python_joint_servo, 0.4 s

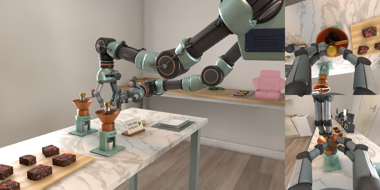R joints 33 -4 49 79 -74 -5, 631 23 206, 21 96 -17, 98 -21 0, 24, tips 0 -21 145, 12 19 147, -12 20 146. L joints 49 -14 57 -9 -106 -102, 635 113 210, 0 0 -100, 34 94 0, 33, tips 0 26 145, 12 -25 147, -12 -23 146. Torso joints 842. Base. Camera 14 1005 422, 45 -88 -16, -89 -46 1
right.servo_j([0.577, -0.064, 0.863, 1.371, -1.297, -0.092])
right.gripper.move(0.024)
right.move_thumb(0.000, -0.021, 0.145)
right.move_index(0.012, 0.019, 0.147)
right.move_middle(-0.012, 0.020, 0.146)
left.servo_j([0.851, -0.241, 0.988, -0.163, -1.849, -1.784])
left.gripper.move(0.033)
left.move_thumb(0.000, 0.026, 0.145)
left.move_index(0.012, -0.025, 0.147)
left.move_middle(-0.012, -0.023, 0.146)
torso.move(0.842)
base.move(0.000, 0.000, 0.000)

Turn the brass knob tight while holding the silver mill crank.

right.move_index(0.012, 0.020, 0.147)
right.move_middle(-0.012, 0.020, 0.147)
left.servo_j([0.844, -0.242, 1.002, -0.164, -1.855, -0.850])
left.move_middle(-0.012, -0.024, 0.146)
